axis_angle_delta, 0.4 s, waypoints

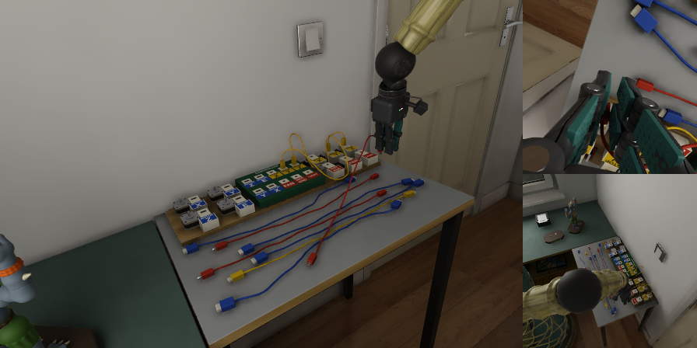R 669 -318 813, 12 -15 -98, -1 99 -16, 10. Base. Camera 182 390 1174, 76 -46 -46, -56 -82 -11

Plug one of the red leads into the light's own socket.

position: 6.4 -1.3 -1.7; rotation: 0.61 -0.69 -0.38 13.2; gripper: 0.0
base: 0.0 0.0 0.0
